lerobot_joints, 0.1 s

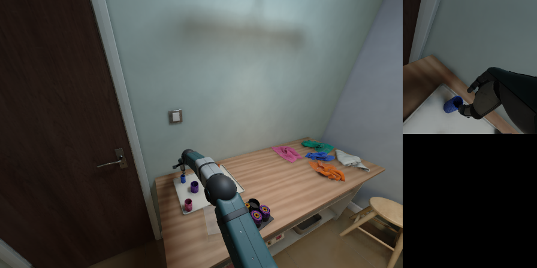R joints -25 57 54 31 0, 749 339 884, 2 1 -100, 91 42 2, 21, tips 15 22 124, 15 72 125, 6 44 74. Torso joints 547. Base. Camera 32 177 1530, 90 4 -44, 4 -100 0
{"j1.pos": -25.1, "j2.pos": 57.3, "j3.pos": 53.8, "j4.pos": 30.9, "j5.pos": -0.1, "grip.pos": 22, "thumb_x.pos": 14.5, "thumb_y.pos": 21.9, "thumb_z.pos": 124.2, "index_x.pos": 15.0, "index_y.pos": 71.8, "index_z.pos": 125.1, "middle_x.pos": 6.5, "middle_y.pos": 44.0, "middle_z.pos": 73.9, "t1.pos": 547.1, "forward.pos": 0.0, "left.pos": 0.0, "turn_left.pos": 0.0}

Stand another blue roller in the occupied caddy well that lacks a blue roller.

{"j1.pos": -25.1, "j2.pos": 58.0, "j3.pos": 54.4, "j4.pos": 29.5, "j5.pos": -0.1, "grip.pos": 28, "thumb_x.pos": 14.5, "thumb_y.pos": 18.0, "thumb_z.pos": 124.2, "index_x.pos": 15.0, "index_y.pos": 75.6, "index_z.pos": 125.1, "middle_x.pos": 6.4, "middle_y.pos": 44.1, "middle_z.pos": 74.1, "t1.pos": 547.0, "forward.pos": -0.1, "left.pos": 0.0, "turn_left.pos": 0.0}
